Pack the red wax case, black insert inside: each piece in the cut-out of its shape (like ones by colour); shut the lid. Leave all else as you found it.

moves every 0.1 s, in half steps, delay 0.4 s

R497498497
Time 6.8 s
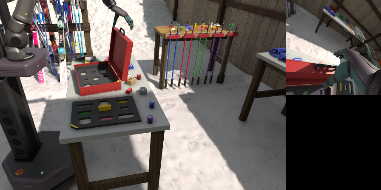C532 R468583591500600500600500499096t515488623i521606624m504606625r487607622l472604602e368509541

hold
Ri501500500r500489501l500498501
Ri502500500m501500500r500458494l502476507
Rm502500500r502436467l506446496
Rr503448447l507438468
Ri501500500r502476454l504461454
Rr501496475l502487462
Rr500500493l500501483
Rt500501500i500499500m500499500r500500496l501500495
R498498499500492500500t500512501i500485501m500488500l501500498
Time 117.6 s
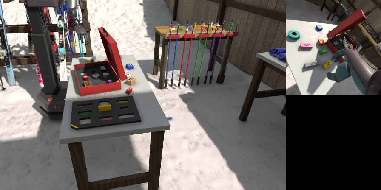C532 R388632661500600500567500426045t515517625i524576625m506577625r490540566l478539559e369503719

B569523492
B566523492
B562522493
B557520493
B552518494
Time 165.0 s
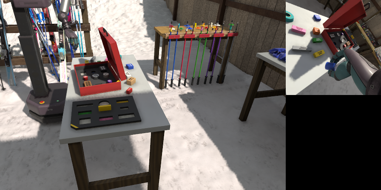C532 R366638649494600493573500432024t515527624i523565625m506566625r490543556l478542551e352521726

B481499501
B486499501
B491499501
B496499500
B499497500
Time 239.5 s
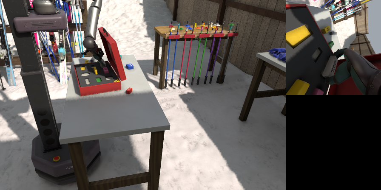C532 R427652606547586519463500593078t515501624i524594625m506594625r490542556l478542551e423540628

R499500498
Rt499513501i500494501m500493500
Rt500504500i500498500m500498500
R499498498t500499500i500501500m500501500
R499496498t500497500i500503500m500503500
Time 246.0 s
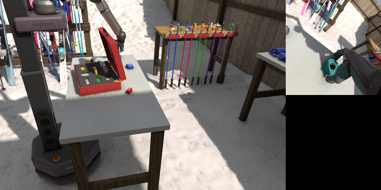C532 R449667682500600500475500597068t515506625i523589626m506588625r490540567l479539560e418541633

Rt500503500i500496500m500495500
Rt500503500i500496500m500495500
Rt500503500i500495500m500495500
Rt500498500i500495500m501500500
Ri500495500
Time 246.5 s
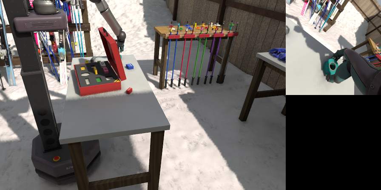C532 R449667682500600500475500597057t515510625i523583626m506581625r490540567l479539560e418541633

Ri500494500
Ri500494500
Rt500505499i500498499m499497499r500500499l500500499
Rt501513499i500497499m499494499r500500497l500500498
Rt501520498i499494498m499491498l501500497
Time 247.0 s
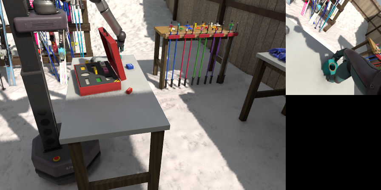C532 R449667682500600500475500597053t515509625i523576626m507578626r490540567l479539560e418541633

Ri499491498r500500497
R497490497t501518498i499488498m500490498r500500497l501501497
R497478497r500500497
R487464494502498501500r500500497l500500498
R474456490t501519498m500492498r500500497l500500498
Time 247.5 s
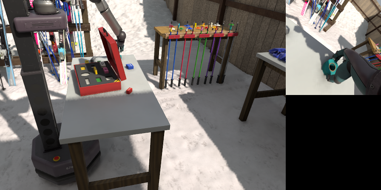C532 R449667682500600500475500597050t515510624i524575625m506576625r490540565l478539559e418541633

R449454483500496500500
R418454474500494500500r500501497l500501498
R389456466500492500500
R371458456500490500500t502519498r500501498l500501498
R358462451
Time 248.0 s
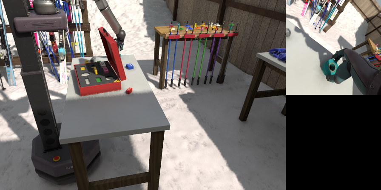C532 R448663681500600500475500597048t515511624i524573625m506575625r490540560l479540555e418536634

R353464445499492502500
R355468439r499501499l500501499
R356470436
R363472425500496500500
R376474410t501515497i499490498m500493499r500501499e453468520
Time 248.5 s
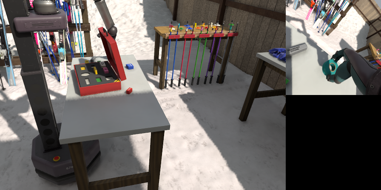C532 R429655676500600501470500596048t515511624i524573625m506575625r490541557l478541552e414521635

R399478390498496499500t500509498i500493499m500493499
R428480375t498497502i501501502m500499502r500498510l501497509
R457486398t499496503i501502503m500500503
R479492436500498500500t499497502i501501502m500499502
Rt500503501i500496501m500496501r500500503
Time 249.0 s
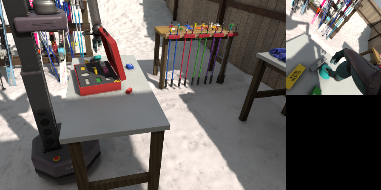C532 R405650666500600501468499595022t517528623i523563624m506567623r490542556l478542551e407511638

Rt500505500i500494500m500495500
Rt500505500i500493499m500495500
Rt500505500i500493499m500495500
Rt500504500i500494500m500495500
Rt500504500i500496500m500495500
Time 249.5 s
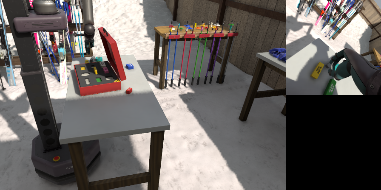C532 R393647648500600500467500594018t515529624i524562626m506563625r490540566l479539560e405510638

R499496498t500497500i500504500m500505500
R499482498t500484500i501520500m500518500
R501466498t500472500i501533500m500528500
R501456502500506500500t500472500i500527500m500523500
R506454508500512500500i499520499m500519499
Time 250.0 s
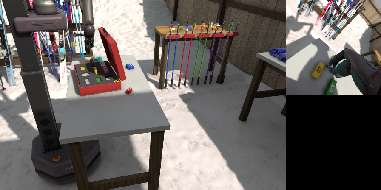C532 R393647647500600500466500594002t515536624i524552626m506554626r490540566l479539560e405510638

R514468523500520500500
R524486538500526500500
R538510555500530500500
R550530564500532500500
R558550567500532500500
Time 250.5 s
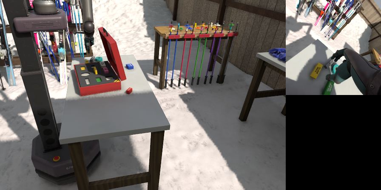C532 R394642648500600500468500595061t515507625i524584626m506583626r490540566l479539560e405504637

R563564562502532501500
R556570550502528501500
R548570537502524501500e510574515
R531564522e501568517
R516556511501508498500e501560513
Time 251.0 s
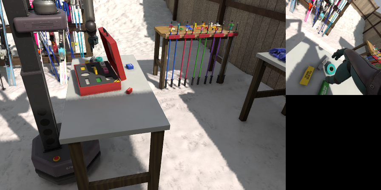C532 R401644658500600500486500599069t515504624i524589625m506589625r490540566l479539560e405505637

R507540504e502542507
Re501524504
hold
hold
hold
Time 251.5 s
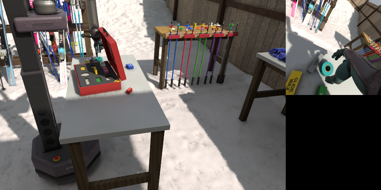C532 R409657665499600500500500600069t515504624i524589625m506589625r490540566l479539560e407518639

hold
hold
R499512498
R499526498
R499538498
R501540498
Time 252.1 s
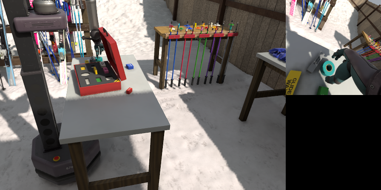C532 R410660665500600500501500600069t515504624i524589625m506589625r490540566l479539560e408521640

R501530498
hold
hold
hold
hold
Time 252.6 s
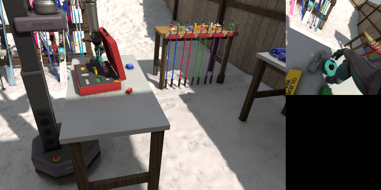C532 R410665665500600500501500600069t515504624i524589625m506589625r490540566l479539560e408525640

Rt500505500i500494500m500495500
hold
Rt500505500i500494500m500495500
Rt500504500i500495500m500495500
Rt500504500i500495500m500495500
Rt499504500i500495500m500495500
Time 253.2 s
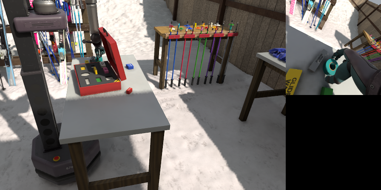C532 R410667665500600500501500600065t515506625i524586625m506587625r490540566l479539560e408528640

Rt499504500i500495500m500496500
Rt500499500i499500500m500496500
Rt500502500i500499500m501500500
Rt501510499i499496499m500497499r500500498l500500498
Rt501518498i499492499m500495499r500500497l501500497
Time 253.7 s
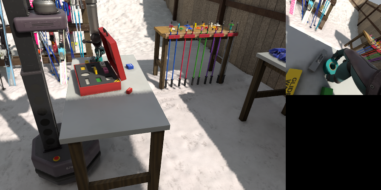C532 R410667665500600500501500600053t515511625i524579625m506580625r490540566l479539560e408528640

Rt501518498i499491499m500493499
R499496498t501518497i499490499m500491498r500500497l501501497
R497482497i499489499r500500497
R493464494l500500498
R484440485500502500500t501518498r500500497l500500498
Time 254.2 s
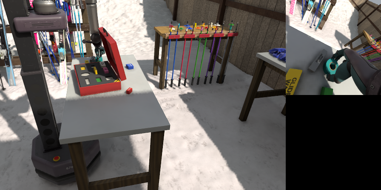C532 R410667665500600500501500600050t515513624i524578625m506578625r490540564l479539558e408528640

R473426471
R463420456r500501497l500501498
R457424440500500500500
R460434414500492500500r500501498l500501498e490448491
R468446389500486500500e506464485
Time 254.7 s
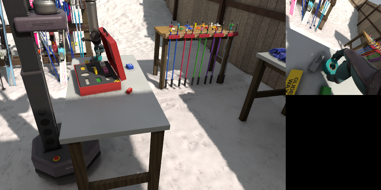C532 R409663665500600500501500600049t515513624i524577625m506578625r490540561l479540555e408524640

R479460365500478500500e527486479
R490472349500472500500r500501499l500501499e546504472
R498482341499468502500e555524468
R504490337499466502500e562536466
R507494338499466502500r500501499e562546464
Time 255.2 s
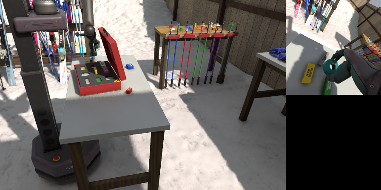C532 R402650653500600500499500600049t515513624i524577625m506578625r490541557l478541552e405512639

R510498336499466502500
R512502337499468502500
R512504337500474500500
R508502336500490500500e575574434
R505496337500508500500
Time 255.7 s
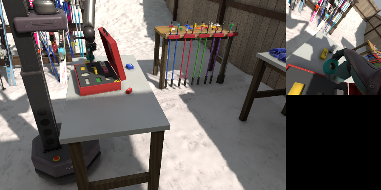C532 R402646621500600500477500597049t515513624i524577625m506578625r490542556l478542551e415515633

R501492340499526502500
R498492348499536502500
R498498370500538500500
R496508399498532499500
R498520435498522499500e529548437
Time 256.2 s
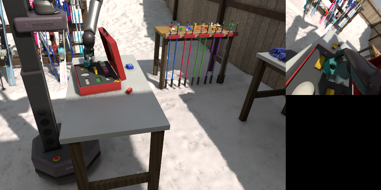C532 R404646591500600501468500595049t515513624i524577625m506578625r490543556l478542551e429527622

R498528462
R499526481
hold
hold
hold
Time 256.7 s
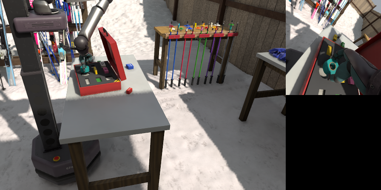C532 R404647570500600500488500599049t515513624i524577625m506578625r490543556l478542551e442538602

R498500499
hold
hold
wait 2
R498500499
hold
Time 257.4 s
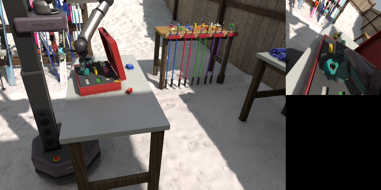C532 R404650569500600500489500599049t515513624i524577625m506578625r490543556l478542551e442542600

hold
R498508499
R498514499499500502500
R498522499
R501522498
R499518498
hold
R498504499
hold
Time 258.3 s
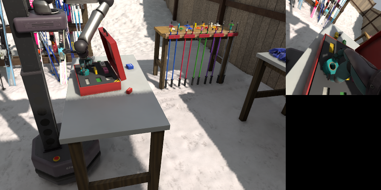C532 R404652569499600500489500599049t515513624i524577625m506578625r490543556l478542551e442544600

hold
Rt502514498i499492499m500494499
R501496498t500505500i500497500m500498500
Rt500499500i500501500m500501500
R501492498t500497500i500503500m500503500
R498484499t500495500i500505500m500505500
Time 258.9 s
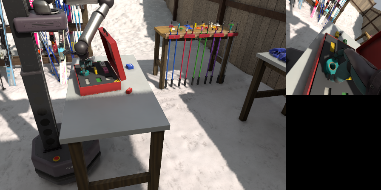C532 R404654569499600499489500599049t515513624i524577625m506578625r490543556l478542551e442545599

R498472501t500486500i500517500m500516500r500500503l501498503
R495466511500498500500t500489500i500514500m500514500r500499504l500499503
R493462525500494500500t500493500m500509500r500498507l500499504
R486466554500488500500r500499504l500499502
R481472586500482500500r500500504l501498504e457446583
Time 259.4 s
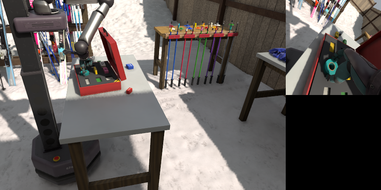C532 R404653569499600499489500599058t515509625i524582626m506582625r490543556l478542551e442544600

R474480617500478500500t500501500r500500502l501499504e438436607
R469486637500476500500r500500502e424432611
R465492648500480500500r500500502l500500502e417426607
R464498652502486499500r500500502e416430596
R464504654
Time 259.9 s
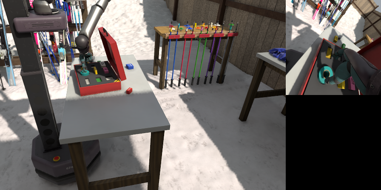C532 R402647577499600499483501599080t515499625i524594626m506594625r490541563l478539557e440537606

R464510654502496499500r500499501
R464518654502496499500
R466524655
R467532649502496501500i500499500e426478554
R470538641502496501500e435494546
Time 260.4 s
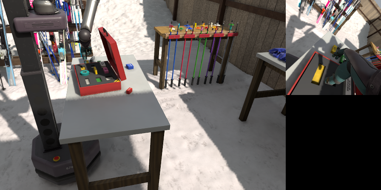C532 R397646605500600499473501596079t515500625i524594626m506594625r490541566l478539559e425524626

R473542615
R479542586
R487542552501498498500
R494540529
R497530512
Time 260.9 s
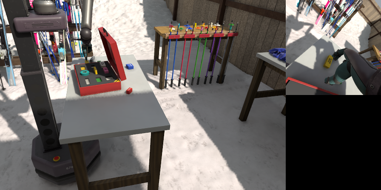C532 R392651631500600500470500596079t515500625i524594626m506594625r490540566l478539559e411518637

hold
hold
R499502498
hold
hold
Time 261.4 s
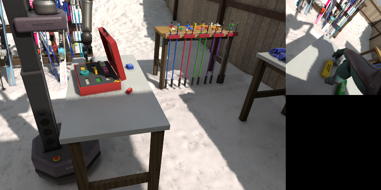C532 R389659643500600500469501595078t515500625i524594626m506594625r490540566l478539559e407523641

hold
R501512498
R499526498
R499538496500502500500
R499540498
R499530496
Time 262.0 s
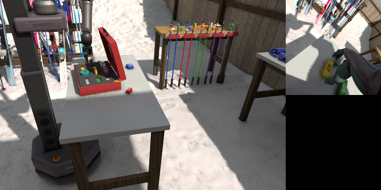C532 R389660643500600500469500595078t515500625i524594626m506594625r490540566l478539559e407524641

R501518498502502501500
hold
hold
hold
hold
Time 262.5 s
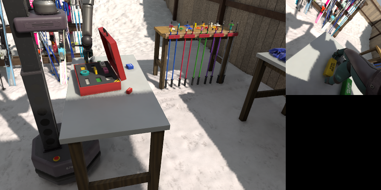C532 R389666643500600500470500595078t515500625i524594626m506594625r490540566l478539559e407530641

Rt500504500i500496500m500495500
hold
Ri500496500m500495500
Rt500503500i500496500m500495500
Rt500504500i500496500m500495500
Ri500496500m500495500
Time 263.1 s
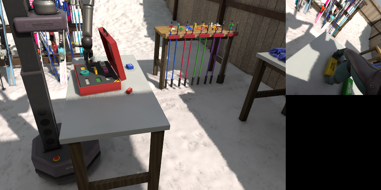C532 R389667643500600500470500596077t515501625i524593626m506593625r490540566l478539559e408532641

Rt500499500i500496500m501500500
Ri500496500m500501500
Rt500503500i500499500m500498500
Rt500512500i500498500m500495499r500500498l500500498
Rt501519499i499495500m500491499r500500497l501500497
Rt501519499i499493500
